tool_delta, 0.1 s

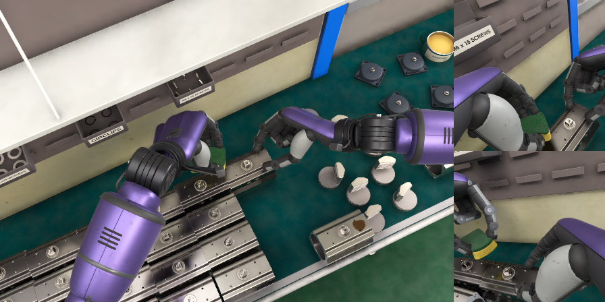R 71 1205 540, -64 70 -32, -43 1 90, 19, tips 28 51 217, 27 115 219, 11 77 116, -18 73 103, -38 71 94. L -76 1134 515, 29 96 4, 3 3 -100, 44, tips 26 -44 218, 42 -113 220, 11 -114 220, -17 -71 113, -37 -69 102. Camera 1322, -3 91 42, 100 3 0

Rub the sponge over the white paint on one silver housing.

R508497486501499501503t500497500i500502500m500500500r500500500l500500501 L504504501500500501485t500494499i499503499m500504499r500500500l501500500
